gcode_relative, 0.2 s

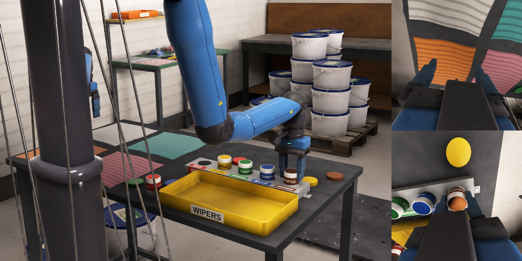R 475 -303 906, 0 0 -100, 1 -100 0, 45. L 420 550 997, 0 0 -100, 0 -100 0, 94. Base. Camera -801 -908 1485, 76 58 -30, 60 -80 -3

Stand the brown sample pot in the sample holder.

T1 G91 G1 X-0.6 Y0.6 Z-3.3 A0.0 B0.0 C0.0 S35.1
